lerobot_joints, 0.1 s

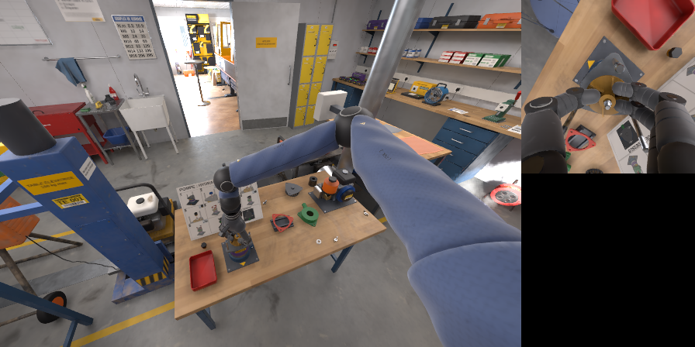R joints 91 7 -113 109 -68 -6 133, 572 119 137, -1 0 -100, 53 85 0, 19, tips 0 -24 160, 15 15 161, -15 20 161. Torso joints 877. Base. Camera 144 -1 884, 77 1 -64, 2 -100 0
{"j1.pos": 91.4, "j2.pos": 7.0, "j3.pos": -113.3, "j4.pos": 109.2, "j5.pos": -67.5, "j6.pos": -5.7, "j7.pos": 133.0, "grip.pos": 12, "thumb_x.pos": 0.0, "thumb_y.pos": -23.7, "thumb_z.pos": 160.2, "index_x.pos": 15.2, "index_y.pos": 15.4, "index_z.pos": 160.5, "middle_x.pos": -15.2, "middle_y.pos": 20.1, "middle_z.pos": 161.1, "t1.pos": 877.2, "forward.pos": 0.0, "left.pos": 0.0, "turn_left.pos": 0.0}

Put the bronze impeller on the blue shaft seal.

{"j1.pos": 91.4, "j2.pos": 6.9, "j3.pos": -113.4, "j4.pos": 109.2, "j5.pos": -67.6, "j6.pos": -5.8, "j7.pos": 133.0, "grip.pos": 17, "thumb_x.pos": 0.0, "thumb_y.pos": -27.2, "thumb_z.pos": 160.0, "index_x.pos": 15.2, "index_y.pos": 19.5, "index_z.pos": 160.5, "middle_x.pos": -15.2, "middle_y.pos": 23.7, "middle_z.pos": 161.1, "t1.pos": 877.1, "forward.pos": 0.0, "left.pos": -0.1, "turn_left.pos": 0.0}
